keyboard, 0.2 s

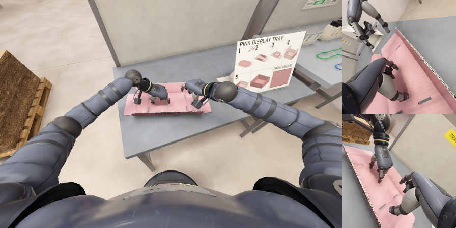R 84 453 404, -17 95 24, -56 -30 77, 50, tips 15 2 124, 15 92 126, 6 44 74, -10 40 66, -22 39 59. L -57 536 430, 0 99 16, -100 0 -4, 51, tips 15 -2 124, 15 -93 126, 6 -44 74, -10 -40 66, -21 -39 59. Base. Camera 553, 0 84 55, 100 0 0

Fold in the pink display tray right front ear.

R> d15 s14 i6 q2 j5 x1 L> s1 x3
